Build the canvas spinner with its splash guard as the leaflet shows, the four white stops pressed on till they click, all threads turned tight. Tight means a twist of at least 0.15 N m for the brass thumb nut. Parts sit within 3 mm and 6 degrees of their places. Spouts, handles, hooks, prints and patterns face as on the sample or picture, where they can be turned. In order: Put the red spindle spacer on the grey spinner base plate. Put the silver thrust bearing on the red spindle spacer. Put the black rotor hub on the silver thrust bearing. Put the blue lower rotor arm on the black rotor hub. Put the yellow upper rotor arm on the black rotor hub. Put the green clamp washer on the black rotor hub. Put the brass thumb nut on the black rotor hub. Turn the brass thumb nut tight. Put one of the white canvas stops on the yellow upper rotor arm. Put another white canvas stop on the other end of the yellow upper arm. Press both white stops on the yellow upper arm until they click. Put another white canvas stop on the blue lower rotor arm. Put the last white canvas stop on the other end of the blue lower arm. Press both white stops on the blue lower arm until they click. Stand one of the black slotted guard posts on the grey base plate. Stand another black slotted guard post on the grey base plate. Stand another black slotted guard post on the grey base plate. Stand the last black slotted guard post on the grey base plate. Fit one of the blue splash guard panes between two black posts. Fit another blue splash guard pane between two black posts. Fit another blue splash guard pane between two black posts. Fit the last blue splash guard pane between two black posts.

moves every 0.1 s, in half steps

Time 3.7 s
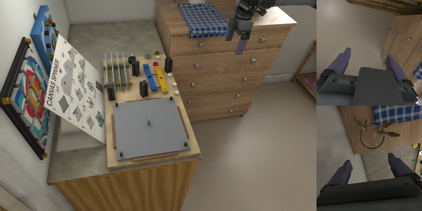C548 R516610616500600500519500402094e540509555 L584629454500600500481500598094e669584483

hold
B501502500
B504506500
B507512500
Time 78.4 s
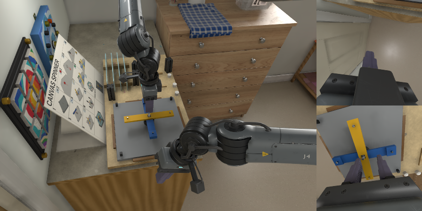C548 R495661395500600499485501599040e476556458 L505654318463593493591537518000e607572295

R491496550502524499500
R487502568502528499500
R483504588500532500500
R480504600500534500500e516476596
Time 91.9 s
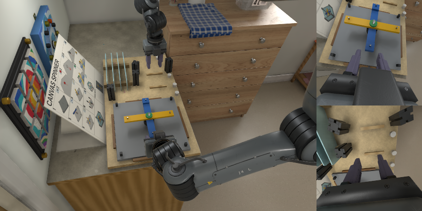C548 R500660459500600500596500527043e500539517 L502665360486568572598500519044e579588313

R508502605500496500500
R508502605500496500500
R507502603500496500500 L500500500
R505502604500496500500
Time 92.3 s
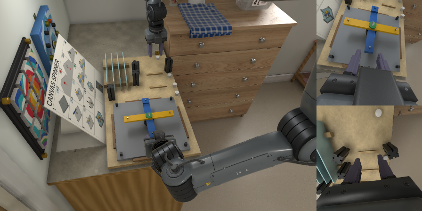C548 R501660479500600500596500529043e511529527 L502665361486567573598500519044e579588313

R508504605500496500500
R508504605
R507502603500496500503
R507506600500496500500
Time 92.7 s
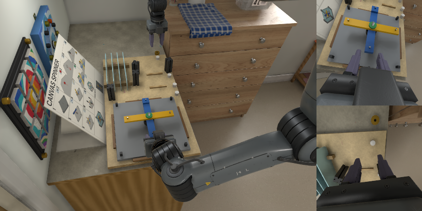C548 R503661503500600500595500532043e519521531 L502664361485567573598500519044e579588313

R507510593500496500500
R505518573500496500500
R504526554
R502536538e483522490
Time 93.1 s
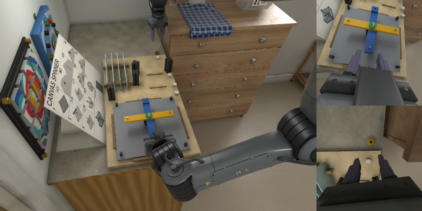C548 R504664521501600500594499535046e520522532 L502665361485567573598500519044e579588313

R502544530501500502500e477534485
R499550523e480542482
R503554515e479548478
R502554506
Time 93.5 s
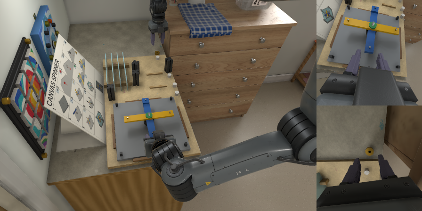C548 R505676528500600500594500535046e515531528 L502665361486567573598500519044e579588313

R498552501
R500544500
R500530500
R500516500
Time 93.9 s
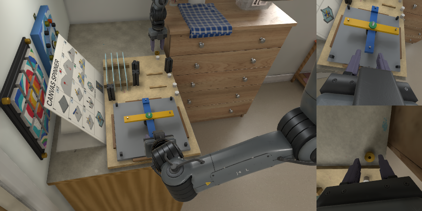C548 R504685528500600500594500535046e513540523 L502665361485567573598500519044e578588313

hold
hold
hold
R500510503 L499510508
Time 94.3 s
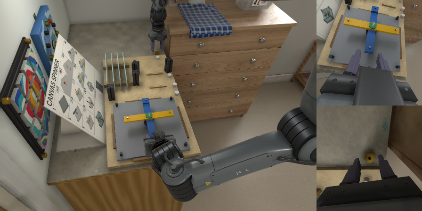C548 R504686528500600500594500535046e513541522 L502665361485567573598500519044e578588313

R500522503499498498500 L498518518
R501526502 L497524527
R501524502500500500460 L494528529497500500500
R500516500500500500460 L495526528
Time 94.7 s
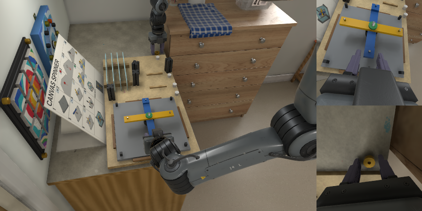C548 R505691528500600500593500536046e512546519 L501670367486567573598500519044e576589316

R500504500500500500460 L496520522
L498510511
R500500500
R499500498500500500467 L500500500
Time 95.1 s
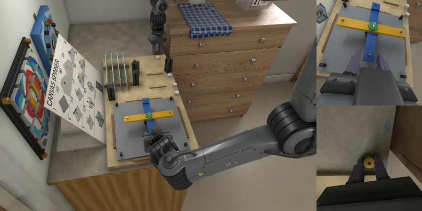C548 R505692528501600500593500536028e512547519 L501672369486568572598500519044e575589318

L500500500500500500460
L500500500500500500460
L500500500500500500460
hold
L500500500500500500464
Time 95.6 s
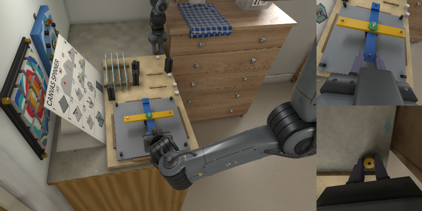C548 R505692528501600500593500536028e512547519 L501672369486568572598500519027e575589318

hold
hold
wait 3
R500488500
R500472500
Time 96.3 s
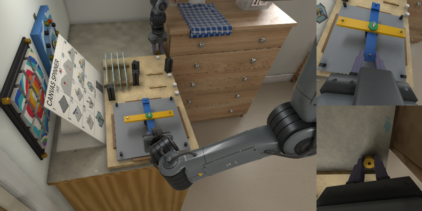C548 R505690528500600500593500536028e512546520 L501672369486568572598500519027e575589318

R500450503
R500434500
R500428497
R499430491
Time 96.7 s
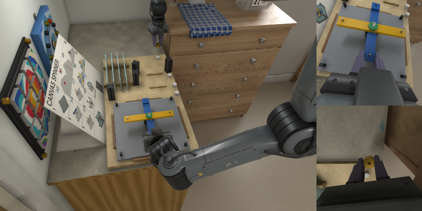C548 R505675527500600500593500536028e515532527 L501672369486568572598500519027e575589318

R499434481
R498440470
R497452461500494500500
R497464453500488500500
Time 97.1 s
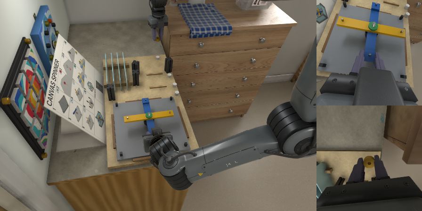C548 R504663520500600500592500539028e520521532 L501672369486568572598500519027e575589318

R497476443500478500500
R494482433500468500500
R492488413500466500500
R493490397500466500500
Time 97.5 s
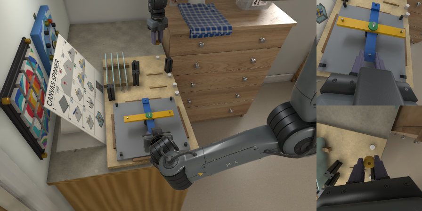C548 R503659503500600500581500559028e519520532 L501672369486568572598500519027e575589318

R493490390500466500500e464522484
R492490391499466498500
R490490392499466498500
R494492391500466500500
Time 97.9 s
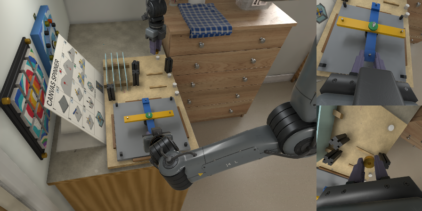C548 R501657479500600500563500578028e511526527 L501672369486568572598500519027e575589318

R493492390500468500500
R493490390500468500500
R492490391500466500500e434542441
R492490391499466498500
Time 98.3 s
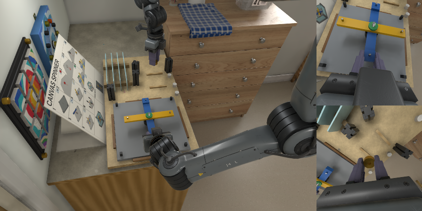C548 R500655458500600500544500590028e498536517 L501672369486568572598500519027e575589318

R492490391499466498500
R493490390500466500500
R493490390500468500500
R492490391500468500500e443532396
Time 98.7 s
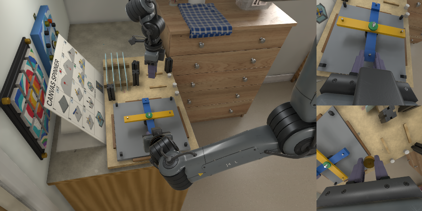C548 R499653433500600500519500598028e485545498 L501672369486568572598500519027e575589318

R493492393502466499500
R492490391500466500500
R493490393500468500500
R493490397500468500500
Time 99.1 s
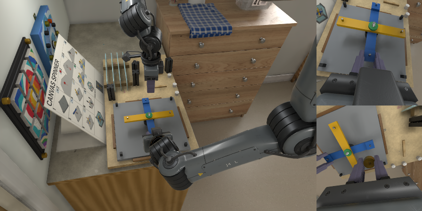C548 R497651406501600501490499600028e476551474 L501672369486568572598500519027e575589318

R495494413500468500500
R495500435500472500500
R495512452500482500500
R497524461500492500500
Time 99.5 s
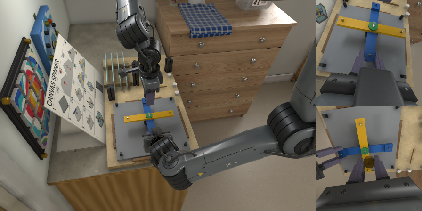C548 R496652393500600501474499596028e474552457 L501672369486568572598500519027e575589318

R499540474
R501550487
R500546497498500501500
R499532498
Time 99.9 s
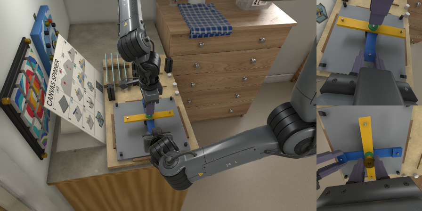C548 R496661390500600501472499596028e476557452 L501672369486568572598500519027e575589318

R500516500
R500504500
Re495494496
hold
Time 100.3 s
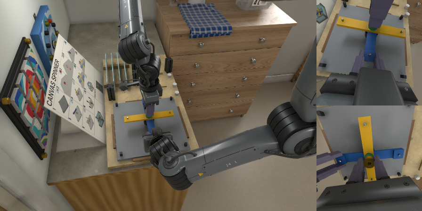C548 R496663390500600500472500596028e477557452 L501672369486568572598500519027e575589318

hold
hold
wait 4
R500502500
hold
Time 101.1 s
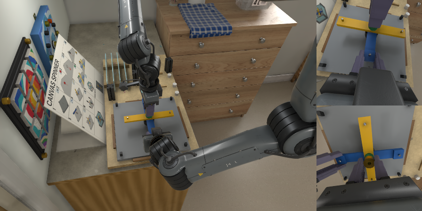C548 R496664390500600501472499596028e477557452 L501672369486568572598500519027e575589318

R502504499
R502506499
R500506500
R500506500
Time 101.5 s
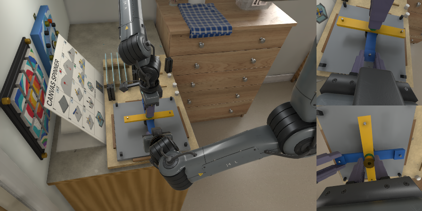C548 R496665390500600501472499596028e477558451 L501672369486568572598500519027e575589318

R500508500
R500510500
R500508500
R500506500
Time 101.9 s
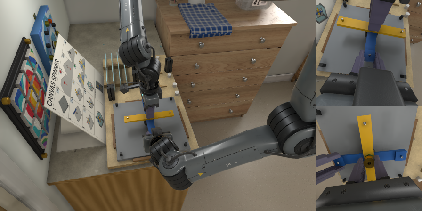C548 R496667390500600501472499596028e478558451 L501672369486568572598500519027e575589318

hold
R500504500
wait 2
R500504500500522500500
R500504500500548500500
R501504502500572500500
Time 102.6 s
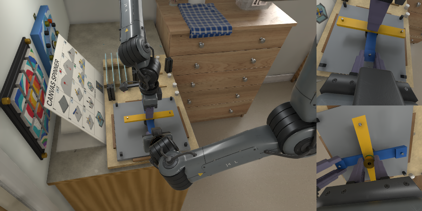C548 R496667390500600501484499599027e479560452 L501672369486568572598500519027e575589318

R502504499500592500500
R502504499500602500500
R502504499500604500500
R502504499498604501500
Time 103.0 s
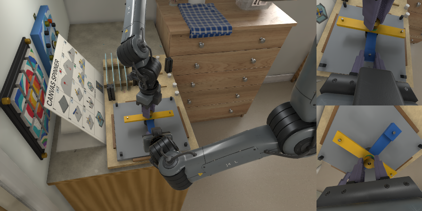C548 R496667390500600501559499581027e486567458 L501672369486568572598500519027e575589318

R500504497498604501500e534528517
R500504497500604500500
R500504497500606500500
R500504497498606501500
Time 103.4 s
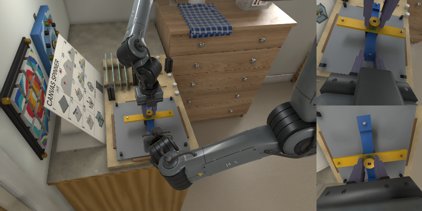C548 R496667390501600501597499525027e494574461 L501672369486568572598500519027e575589318

R498504497498604501500
R498504497500604503500
R498504497500604503500
R498504497500604503500e548524505
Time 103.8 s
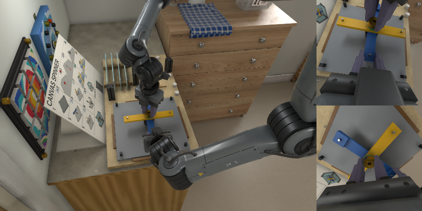C548 R496667390501600501581500441027e505580463 L501672369486568572598500520027e575589318

R496504498500602503500
R496504498500584503500
R497504500500560503500
R497504500498532501500
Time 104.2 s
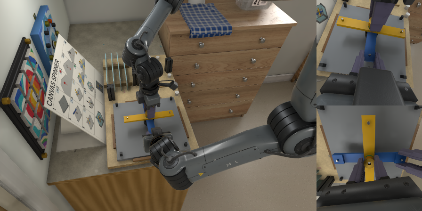C548 R496667390500600501532501405027e515584463 L501672369485567572598500520027e575589318

R496504501500512500500
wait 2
R500500500500500500500
L502500499500502500500
hold
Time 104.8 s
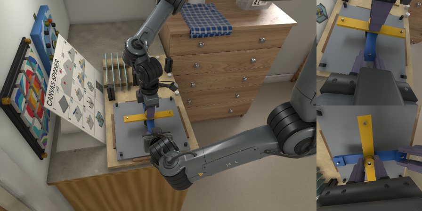C548 R496667390501600501528500404027e516585463 L500672369486567572598500519027e575589318

hold
R500500500
hold
hold
hold
R500500500500500500513
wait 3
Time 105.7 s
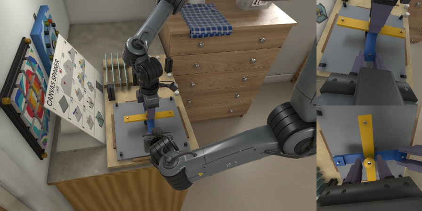C548 R496667390501600500528500404039e516585463 L501672369486567572598500519027e575589318

L500498500
R499502498501486502500
R497504500500466503500
R497504500498440501500
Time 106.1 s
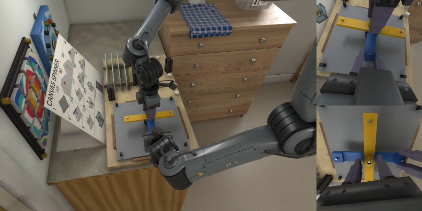C548 R496667390500600500545501411040e513584464 L501672369486568572598500519027e575589318

R500502500499414498500
R500500500502402499500
R500500500500398500500
R502500499499398498500
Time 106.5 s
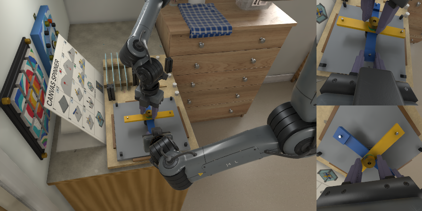C548 R496667389500600500590500456040e503579463 L501672369486568572598500519027e575589318

R500500500500398497500e449470490
R500500500500398500500
R500500500500398500500
R501500502500398497500
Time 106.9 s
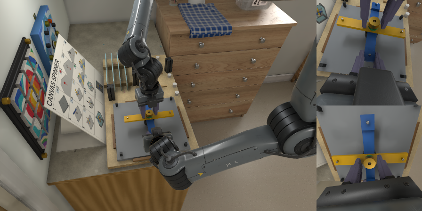C548 R496667390500600500591500542040e493572461 L501672369486568572598500519027e575589318

R499498498499398498500
R500500500500398500500e461468479
R502500499500398500500 L500500500
R499500498499400498500
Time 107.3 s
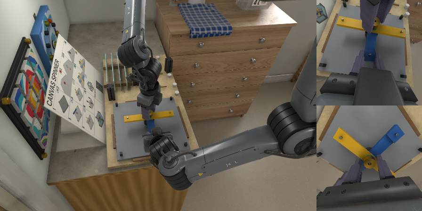C548 R496667389500600500535500594040e484566456 L501672369486568572598500519027e575589318

R500500500500398500500
R500500500500398500500
R500500500502398499500
R500498500499398498500
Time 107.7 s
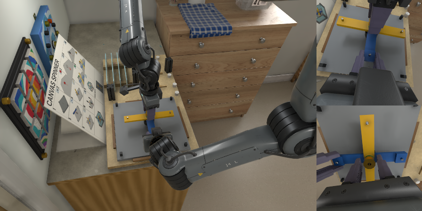C548 R496667390500600501459499591040e478559451 L501672369486568572598500519027e575589318

R500498500499398498500e474462467
R500500500500398500500
R500500497500398500500
R501500502500398497500e487478475
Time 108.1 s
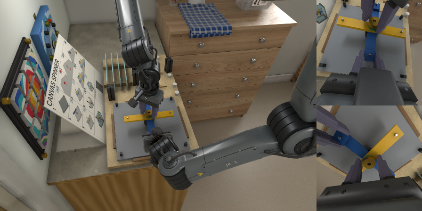C548 R496667390500600501406500535040e473551443 L501672369486568572598500519027e575589318

R498500501499398498500e495494493
R501500502500398500500e500500500
R501500502500398500500e499496496
R499500498500398500500e500498497
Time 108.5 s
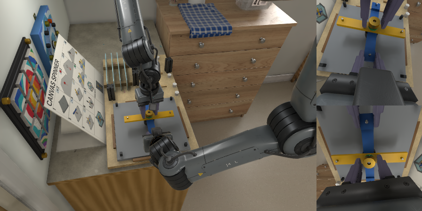C548 R496667390500600501409500459040e472549441 L501672369486568572598500519027e575589318

R499500498500398500500e500500500
R500500500499412498500
R500500500499432498500
R499500498500458500500
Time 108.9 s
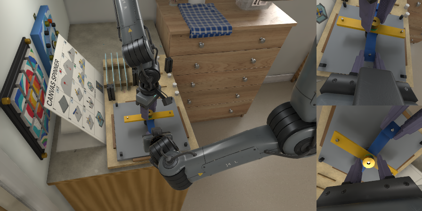C548 R496667390500600500448500414040e471547439 L501672369486568572598500519027e575589318

R502500499
hold
R500500503500500500460
hold
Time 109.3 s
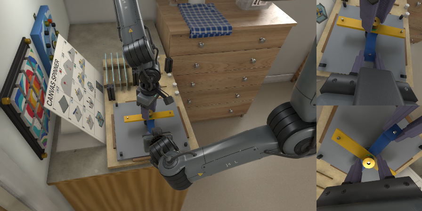C548 R496667390500600500451500413040e471546438 L501672369486568572598500519027e575589318

hold
hold
hold
hold
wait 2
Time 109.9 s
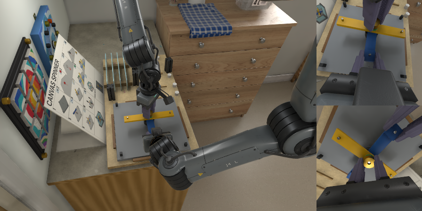C548 R496667390500600500451500413027e471546438 L501672369486568572598500519027e575589318

R500500500500522500500
R500500500500548500500
R500500500500572500500
R500500497500592500500
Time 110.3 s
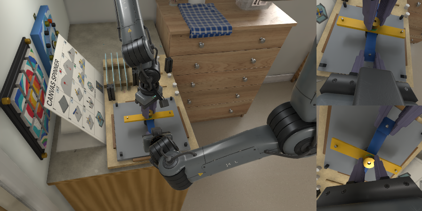C548 R496667390500600501431500427027e472550442 L500672369486568572598500519027e575589318

R500500497500600500500
R499500498500602500500
R499500498500602500500
R499500498501602502500
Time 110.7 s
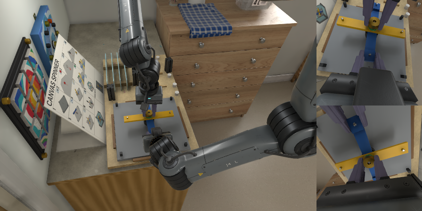C548 R496667390501600501400501505027e477558450 L500672369486568572598500519027e575589318

R499500498500602503500
R499500498500602503500
R499500498498604501500
R499500498500602500500
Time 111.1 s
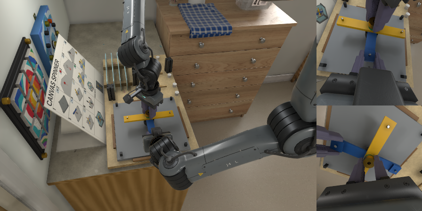C548 R496667390501600501433500574027e484565456 L500672369485568572598500520027e575589318

R499500498501602502500
R499500498501602502500
R499500498500602503500
R497500500500602503500
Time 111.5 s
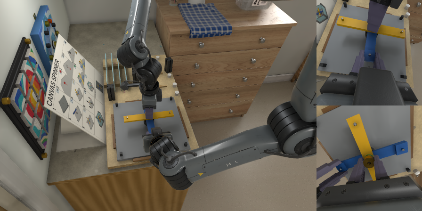C548 R496667390501600501495499600027e491572460 L500672369485568572598500520027e575589318

R497500500501602502500
R497500500501602502500
R497500500501602502500
R498500501500602503500
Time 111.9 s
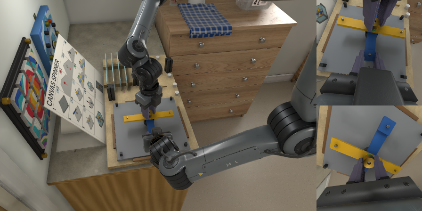C548 R496668389501600500567499574027e501578462 L500672369485568572598500520027e575589318

R498500501501602502500
R498500501501602502500
R500500500501602502500
R500500500501602502500
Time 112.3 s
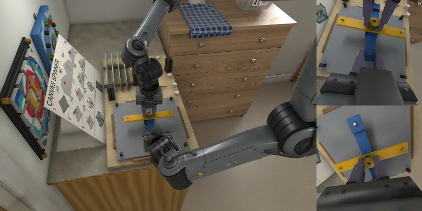C548 R496668389500600500600500505027e513584464 L500672369486568572598500519027e575589318

R500500500501602502500
R500500500501602502500
R500500500500602500500
R500500500500598500500
